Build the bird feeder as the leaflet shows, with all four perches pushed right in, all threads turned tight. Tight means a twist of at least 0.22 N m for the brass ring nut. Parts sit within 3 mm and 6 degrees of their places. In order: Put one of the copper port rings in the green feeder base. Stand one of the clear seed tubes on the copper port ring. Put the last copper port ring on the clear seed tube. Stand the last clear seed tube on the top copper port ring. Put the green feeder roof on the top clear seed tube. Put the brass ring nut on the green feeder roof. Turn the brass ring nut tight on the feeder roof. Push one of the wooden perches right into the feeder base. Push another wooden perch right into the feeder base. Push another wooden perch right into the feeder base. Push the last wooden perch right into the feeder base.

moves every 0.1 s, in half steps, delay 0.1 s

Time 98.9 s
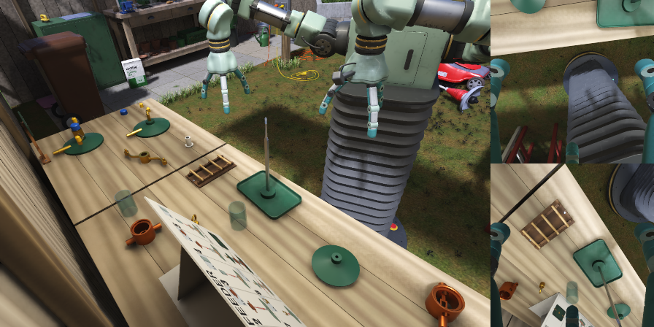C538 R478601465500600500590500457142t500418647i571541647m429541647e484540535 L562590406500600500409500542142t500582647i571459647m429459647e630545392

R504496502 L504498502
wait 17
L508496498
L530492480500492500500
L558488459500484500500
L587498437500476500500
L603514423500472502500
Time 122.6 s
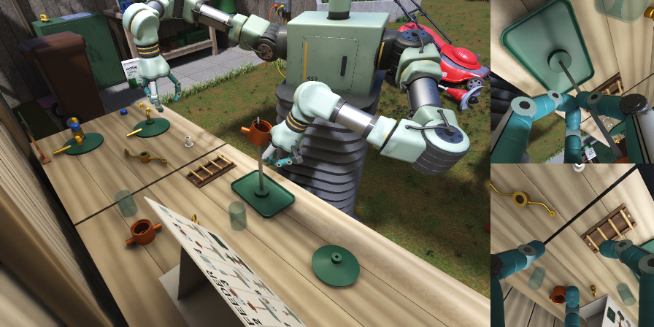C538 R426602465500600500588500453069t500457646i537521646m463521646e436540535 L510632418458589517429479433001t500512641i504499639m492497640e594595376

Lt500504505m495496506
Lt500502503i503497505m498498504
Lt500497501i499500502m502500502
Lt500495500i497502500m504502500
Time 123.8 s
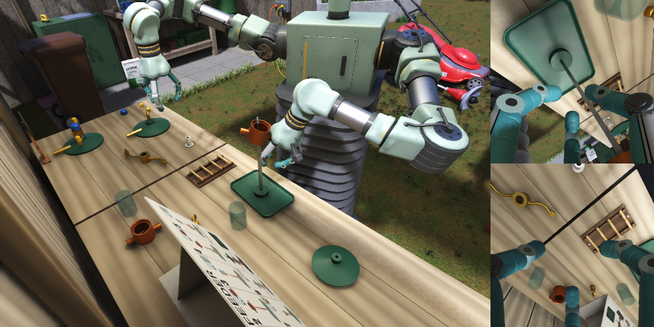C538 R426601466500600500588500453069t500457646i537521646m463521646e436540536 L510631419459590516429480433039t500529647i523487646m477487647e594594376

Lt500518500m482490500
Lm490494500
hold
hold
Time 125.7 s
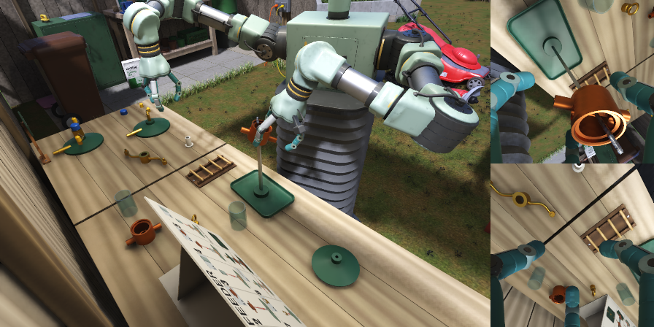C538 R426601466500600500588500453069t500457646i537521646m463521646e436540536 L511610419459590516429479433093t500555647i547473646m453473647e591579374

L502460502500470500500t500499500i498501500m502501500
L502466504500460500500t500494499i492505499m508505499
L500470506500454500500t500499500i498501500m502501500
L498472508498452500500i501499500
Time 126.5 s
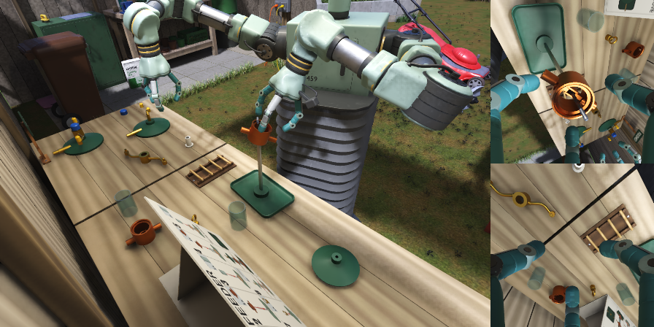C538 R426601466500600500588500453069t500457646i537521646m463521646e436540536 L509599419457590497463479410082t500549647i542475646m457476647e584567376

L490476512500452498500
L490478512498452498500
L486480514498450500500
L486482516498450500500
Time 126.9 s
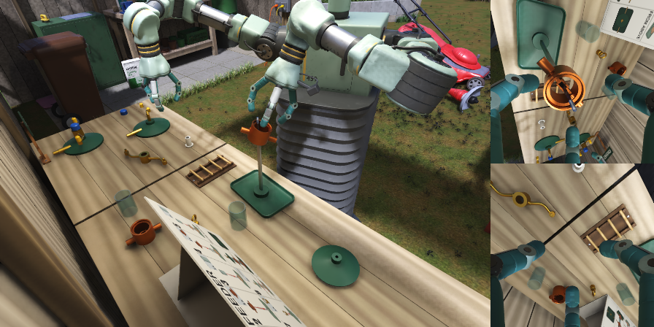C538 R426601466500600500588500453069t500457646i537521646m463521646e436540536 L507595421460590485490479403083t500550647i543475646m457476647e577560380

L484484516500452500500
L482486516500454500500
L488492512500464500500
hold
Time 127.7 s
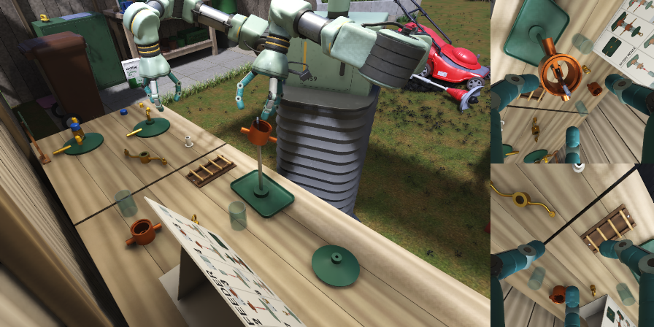C538 R426601466500600500588500453069t500457646i537521646m463521646e436540536 L503592423469590471526479406083t500550647i543475646m457476647e566551388

L510518502502502516500t500498499i498502500m503501500
L516540502506504530500t500494499i493504499m507504499e536558464
L520558500508504542500t500497500i497502500m503502500e552576455
L518560500508504544500t500501500i501499500m499499500e556574457
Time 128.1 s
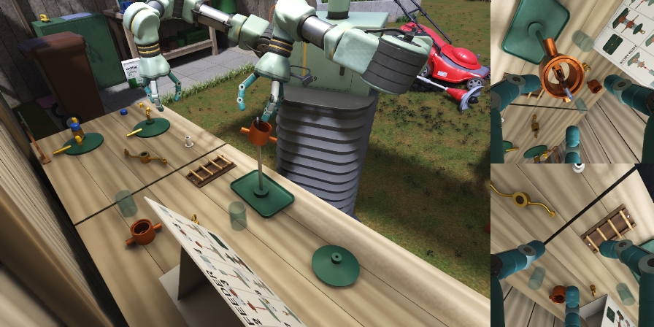C538 R426601466500600500588500453069t500457646i537521646m463521646e436540536 L504595424462588472527481405077t500547646i540477646m460477646e568555385

L510558504506504532500i503498501e540556470
L502550506t500502500e520532486
L498532506e506512496
hold
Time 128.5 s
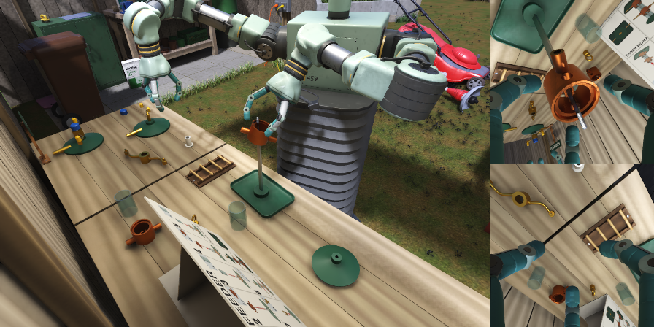C538 R427601465500600500588500453069t500457646i537521646m463521646e436540536 L505605424445580476528490404079t500548646i541476647m459476646e576565380

hold
Lt500496500i496502500m504502500
Lt500495500
L504498500t500495500i496503500m504503500
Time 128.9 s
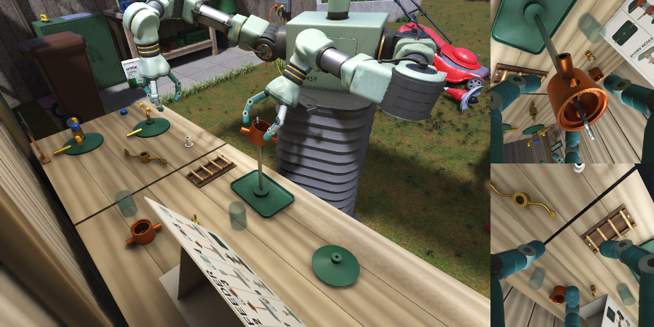C538 R426601466500600500588500453069t500457646i537521646m463521646e436540536 L504607424444580476527490404078t500547646i541476647m459476646e576565380

Lt500495500i496503500m504503500
Lt500495500i496503500m504502500
Lt500495500i495502500m504502500
Lt500495500i495502500m504502500
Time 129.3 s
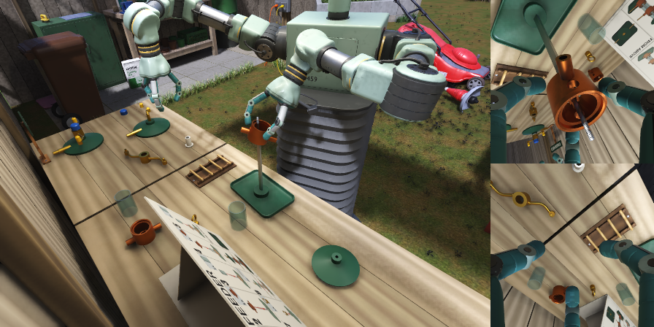C538 R426601466500600500588500453069t500457646i537521646m463521646e436540536 L505607424444580476527490404066t500541647i536480647m464480646e576565380

Lt500501500i495503500m504502500
Lt500501500i495503500m504502500
Li495503500m499500500
Lt500499500i499501500m500501500
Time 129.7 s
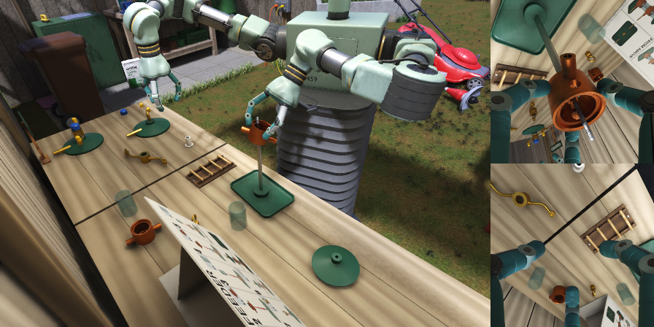C538 R426601466500600500588500453069t500457646i537521646m463521646e436540536 L505607424444580476527490404059t500540647i530482647m468481647e576565380

Lt500493498i492504497m508505498
Lt500487497i485509494m516509495
Lt500483496i480511492m520511493
Lt500484496
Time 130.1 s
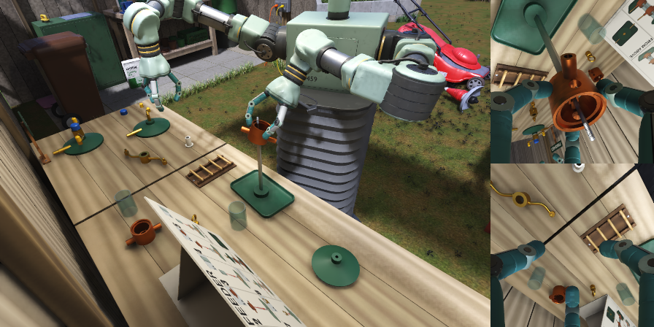C538 R426601466500600500588500453069t500457646i537521646m463521646e436540536 L505607424445580476527490404055t500538646i528484646m469482646e576565380

hold
Lm519512493
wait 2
L502496500500510498500
L502494498500522496500
L502494496500530492500
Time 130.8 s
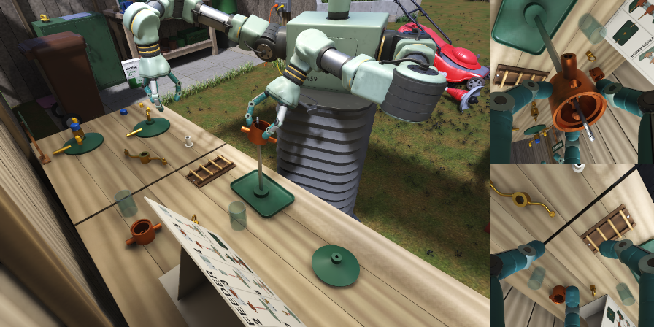C538 R426601466500600500588500453069t500457646i537521646m463521646e436540536 L505607424445580478525490404054t500538646i528484646m469482646e576565380

L502494496500532492500
L502494496498534490500
L502496496498534490500
L502494496496534492500
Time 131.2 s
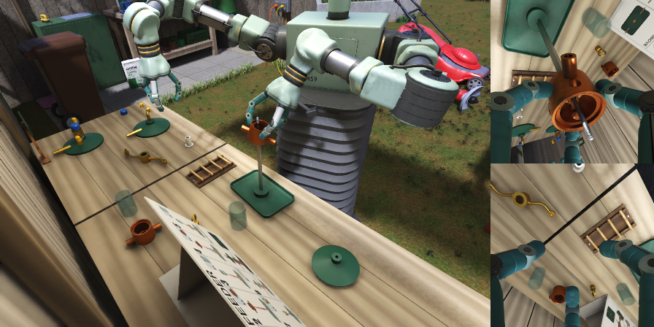C538 R426601466500600500588500453069t500457646i537521646m463521646e436540536 L504607423446583488505489401054t500538646i528484646m469482646e580567378

L500494496496532492500
L502494496496532492500
L500494496496532492500
L500494498496534492500
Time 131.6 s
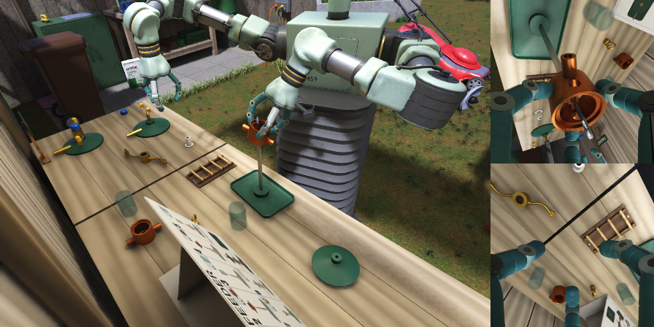C538 R426601466500600500588500453069t500457646i537521646m463521646e436540536 L504607423449586496486487402054t500538646i528484646m469482646e583568376

L500494498496534492500
L500494498494534492500
L500496498494530492500
L502496498496522496500
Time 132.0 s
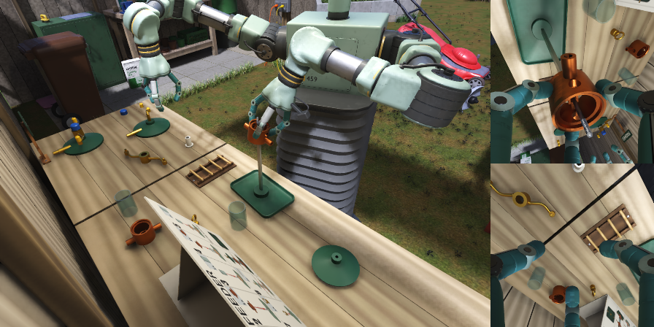C538 R426601466500600500588500453069t500457646i537521646m463521646e436540536 L504606423453588504466486407054t500538646i528484646m469482646e584567376

Li482511493m518513493
hold
hold
hold
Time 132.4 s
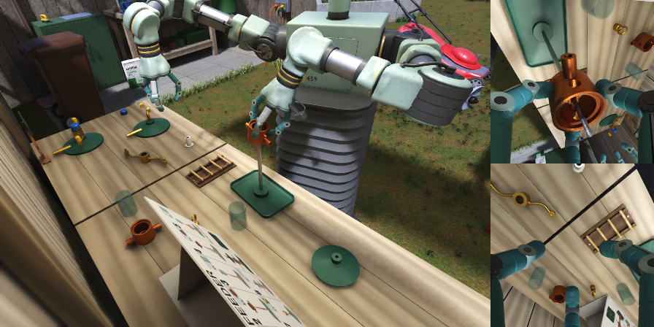C538 R426601466500600500588500453069t500457646i537521646m463521646e436540536 L504606422455589506459486410054t500538646i528484646m469482646e585566376

L502506502498500498500
L502516502
L502524502
L504526502498500498500
L504526500498502498500
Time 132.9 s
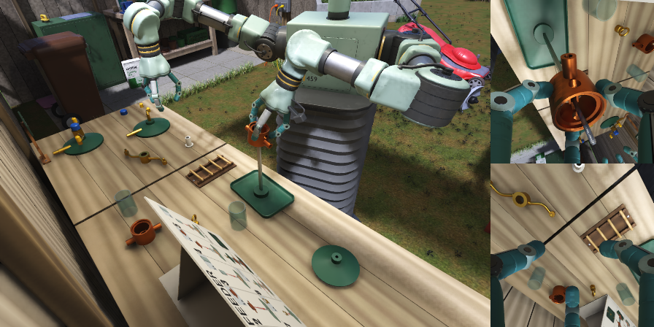C538 R426601466500600500588500453069t500457646i537521646m463521646e436540536 L504609422456590506459485410054t500538646i528484646m469482646e584567376

L504524500498502496500
L504518500
Li484511494
hold
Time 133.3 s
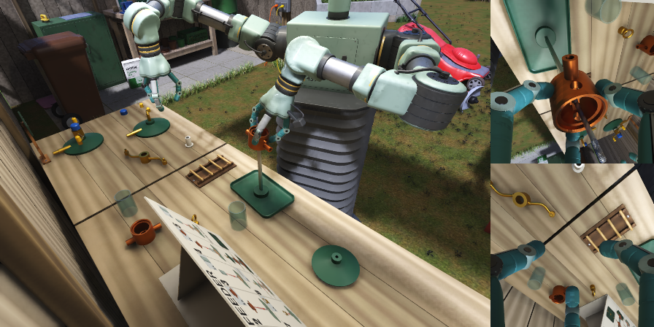C538 R426601466500600500588500453069t500457646i537521646m463521646e436540536 L504612423457590505457485411054t500538646i526484646m468482646e584569376

hold
L504504500
hold
L504508500498500498500
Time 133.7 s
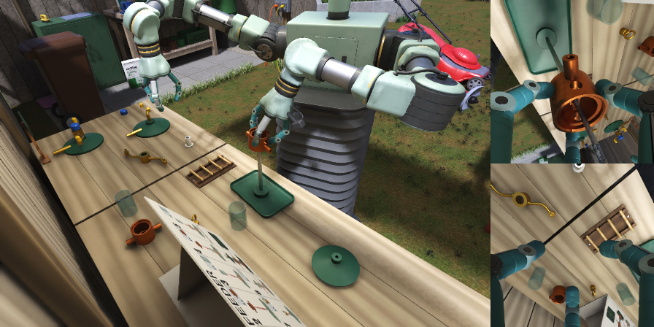C538 R426601466500600500588500453069t500457646i537521646m463521646e436540536 L504613423458591505457485411054t500538646i527485646m468482646e583569376

L504518500498500496500
L504528500496498494500
L504538500
L504540500
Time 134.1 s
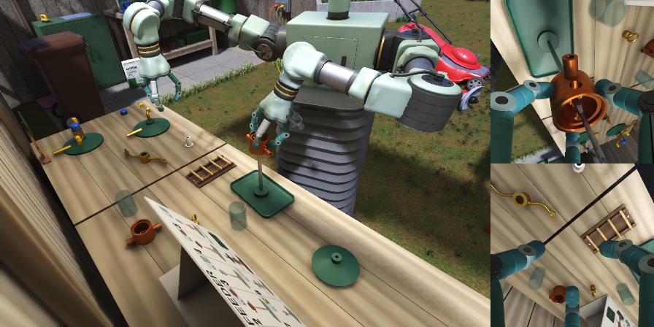C538 R426601466500600500588500453069t500457646i537521646m463521646e436540536 L504616422460592504457485411054t500538646i527485646m468482646e583570377

L504540500
L504530500500500500500
L504518500
Li484509493m519514492
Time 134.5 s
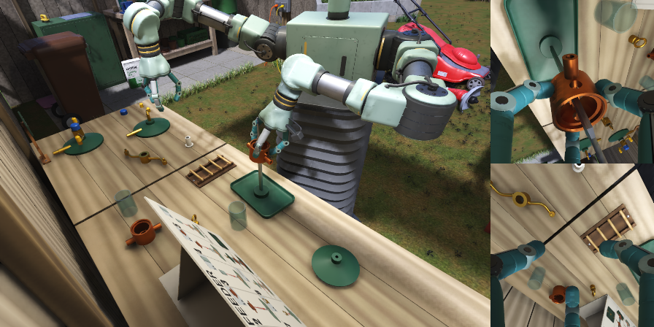C538 R426601466500600500588500453069t500457646i537521646m463521646e436540536 L504623422460592503457485411054t500538646i527485646m469482646e582574377

hold
hold
L504528500
L504560500
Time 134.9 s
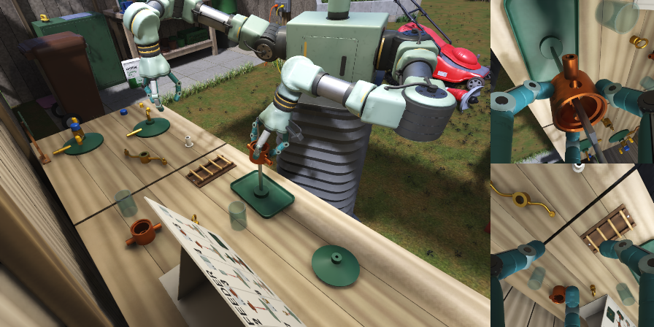C538 R426601466500600500588500453069t500457646i537521646m463521646e436540536 L504624422461592503457485411054t500538646i527484646m468482646e582575377

L504586500
L504594500
L504596500
L504596502
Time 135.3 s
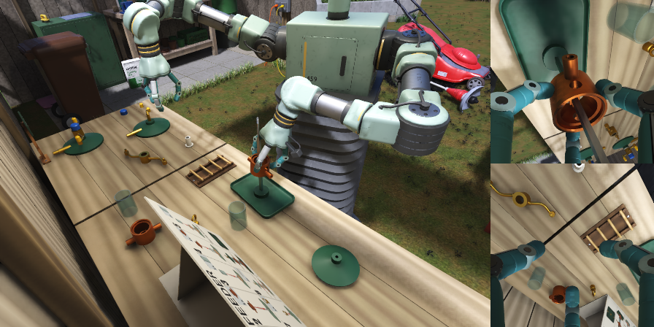C538 R426601466500600500588500453069t500457646i537521646m463521646e436540536 L504638422461592503457485411054t500538646i526484646m468483646e583583377

L504590502
L504584502500500498500
L502564502e498536510
L502544502
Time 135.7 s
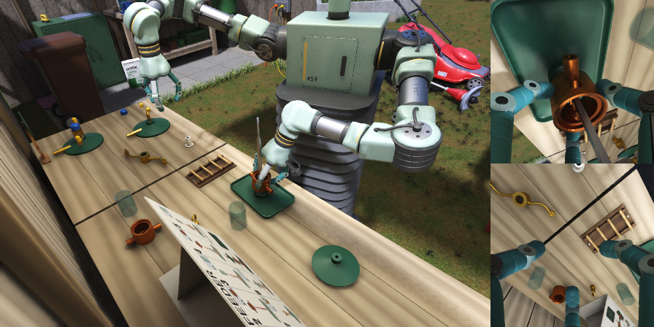C538 R426601466500600500588500453069t500457646i537521646m463521646e436540536 L504653422460592504457485411054t500538646i526485646m468483646e584595378

L502522502
hold
Li486509495
L502502500
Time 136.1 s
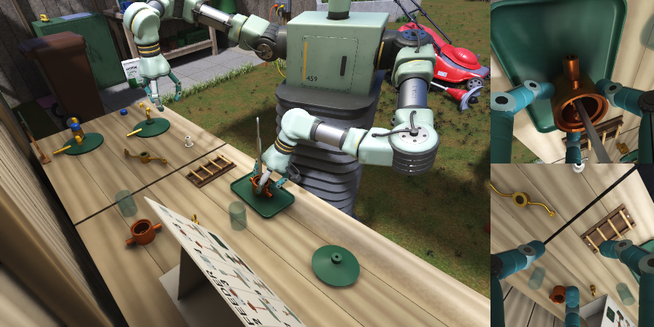C538 R426601466500600500588500453069t500457646i537521646m463521646e436540536 L504657422460592503457485411054t500538646i526485645m468483646e584598379

hold
hold
hold
hold
L502498500500500500500
hold
hold
hold
L502496500500500500500
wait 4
L502498502t500492498i493505498m510506497
Lt500501500i499500500m500501500
Lt500501500i501499500m499499500
Lt500502500i502499500m498499500
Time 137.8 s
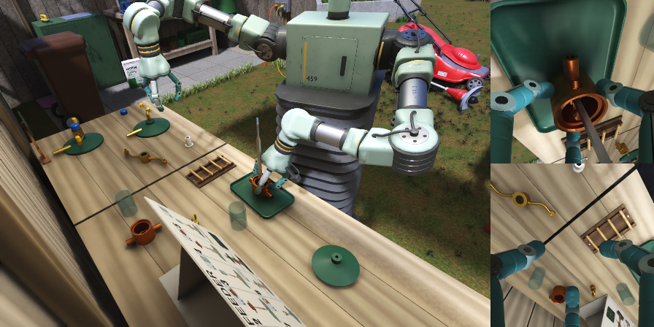C538 R426601466500600500588500453069t500457646i537521646m463521646e436540536 L504657422460592503457485411056t500539646i527485646m467483646e585598379

Lt500503500i503498500m498498500
Lt500507500i511494500m494496500
Lm494496500
Lt500502500m497497500
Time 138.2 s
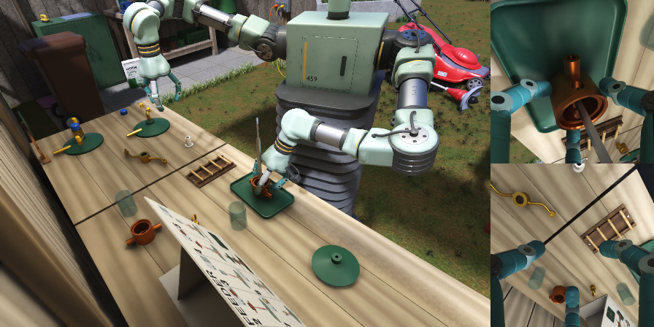C538 R426601466500600500588500453069t500457646i537521646m463521646e436540536 L504657422460592503457485411065t500544647i531482646m464480646e584598379

hold
Li502499501
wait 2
L528476498500500498500
L558456495500500496500t500496500i496502500m504502500
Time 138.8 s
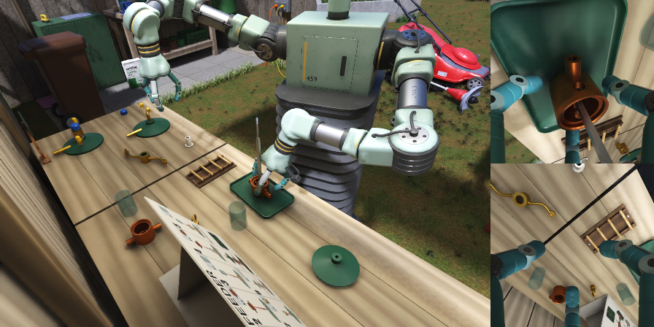C538 R426601466500600500588500453069t500457646i537521646m463521646e436540536 L504657422460592503457485411075t500546647i539477647m460477646e584598379

L590448487500496494500t500488500i489506500m510506500
L606456477498492494500t500488500m510506500
L602460453498484488500t500488500i489506500m510506500
L587460427500478484500t500498499i496502499m503502499
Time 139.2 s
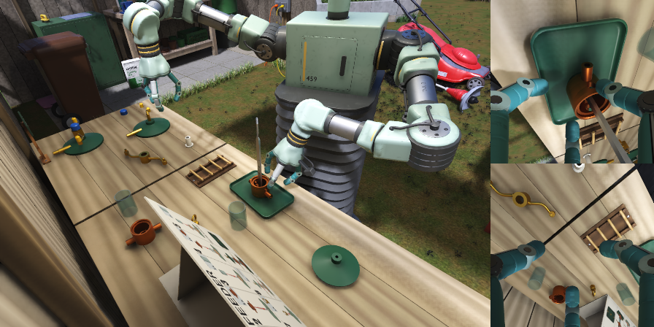C538 R426601466500600500588500453069t500457646i537521646m463521646e436540536 L516650420462593503459486410057t500536647i531482647m468482647e593592375

L567460403500474480500t500493498i490506497m509505497
L555462391502472480500t500499500i499501500m502501500
L547462384502470478500t500494499i493504498m506503499
L543462382502470480500t500500501i501499501m500500501e542444494
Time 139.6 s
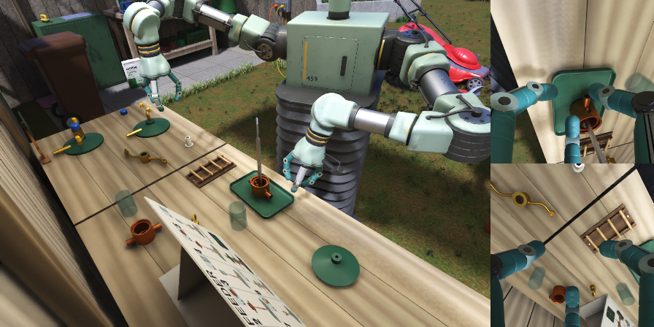C538 R426601466500600500588500453069t500457646i537521646m463521646e436540536 L529644406472596498470489405040t500529645i523487645m476486645e606584372

L539462380502470480500t500497499i496503499m504502499
L537464380504470480500t500492497i490506496m510506496
L537464378506470480500t500499500i499501500m501501500
L537464378506470480500t500503502i505497502m496497502
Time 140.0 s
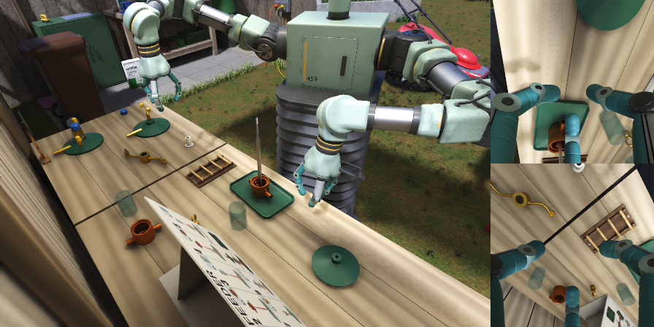C538 R426601466500600500588500453069t500457646i537521646m463521646e436540536 L536639385484599496486494401030t500525645i519489644m480489644e614575371

L537462378506472480500
L537462382506472482500
L535466398506474484500
L531472418504478488500
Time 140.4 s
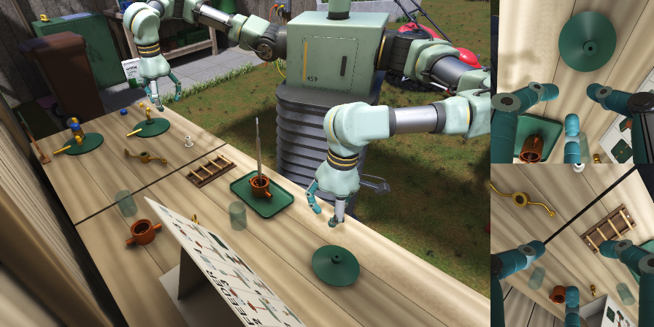C538 R426601466500600500588500453069t500457646i537521646m463521646e436540536 L542633365496600499503499400038t500527646i523487646m477486646e615568371

L523480450502486492500
hold
L506494494
hold
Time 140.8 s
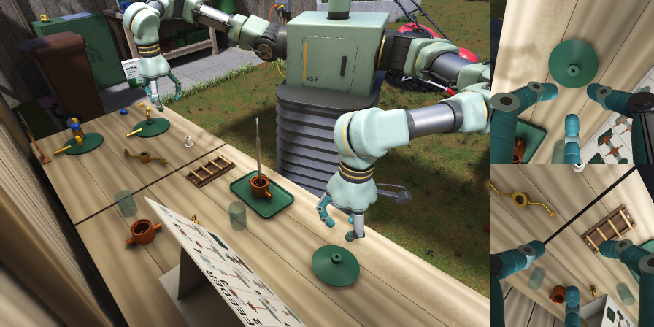C538 R426601466500600500588500453069t500457646i537521646m463521646e436540536 L546629354502600501513501401039t500527647i523487646m476486646e613565371

hold
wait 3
L502500502
hold
hold
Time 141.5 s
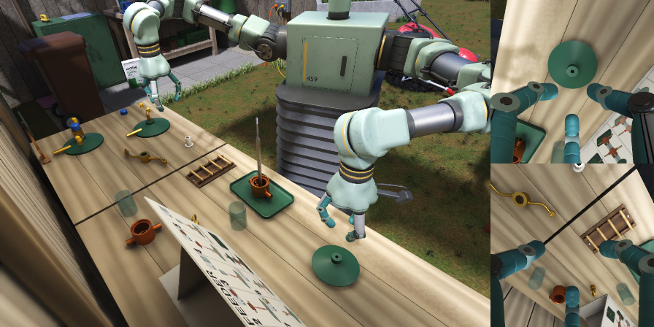C538 R426601466500600500588500453069t500457646i537521646m463521646e436540536 L546629354502600501513500401039t500527647i523487646m476486646e613565372

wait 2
R502496502
R500496504
R496496506498502500500
R492496508496502500500
R488494512494502498500e502504512
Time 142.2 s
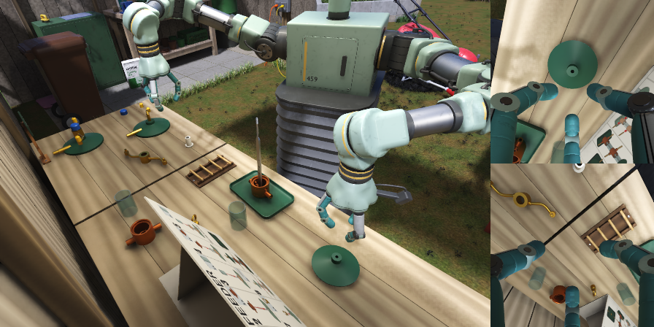C538 R426601466500600500588500453069t500457646i537521646m463521646e436540536 L546630354502600501513501401039t500527647i523487646m476486646e613565371

R484494514492504498500e504504516
R480494518490504498500e504506520
R478496520490504498500e504512524
R474496522488504496500e502518526
